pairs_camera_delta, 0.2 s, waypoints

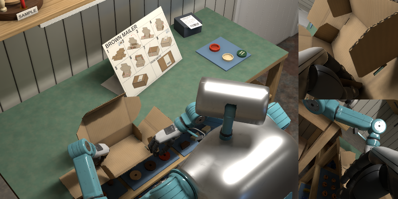R 37 210 1683, -26 75 61, -91 1 -40, 9, tips 15 35 124, 21 59 125, 4 59 126. L -207 255 1754, -19 59 79, -69 49 -53, 0, tips 15 -38 124, 20 -49 125, 4 -51 124. Base. Camera 2197, -1 -72 -69

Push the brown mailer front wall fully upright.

R: position x=-5 y=+17 z=+26 rotation rx=+0.0 ry=-0.2 rz=-0.7 grip=+1 thumb thumb_x=+0 thumb_y=+0 thumb_z=-1 index index_x=+0 index_y=+0 index_z=+0 middle middle_x=+0 middle_y=+0 middle_z=-1 | L: position x=-2 y=+11 z=+8 rotation rx=-1.1 ry=+0.1 rz=-0.1 thumb thumb_x=+5 thumb_y=-28 thumb_z=-13 index index_x=-2 index_y=+18 index_z=-9 middle middle_x=+1 middle_y=+7 middle_z=-4 | base forward=+0 left=+0 turn_left=+0.0
